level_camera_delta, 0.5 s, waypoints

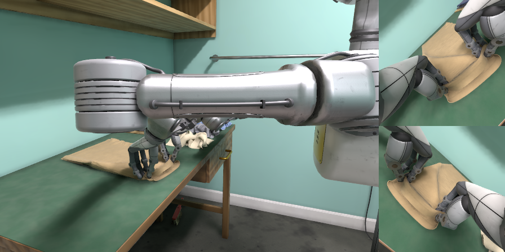R -86 350 882, -5 100 2, -97 -5 22, 2, tips 16 34 133, 25 51 135, 7 52 136, -11 52 132. L -148 350 758, -1 100 1, 80 2 -60, 2, tips 16 -38 134, 26 -55 136, 10 -56 136, -11 -51 131. Base. Camera 1171, 0 25 97, 100 1 0

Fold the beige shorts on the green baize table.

R506470498499500496498t505542481i492477487m498485492r500501500 L505469497499500499498t506456476i492527486m495516492r500499500 B500500500
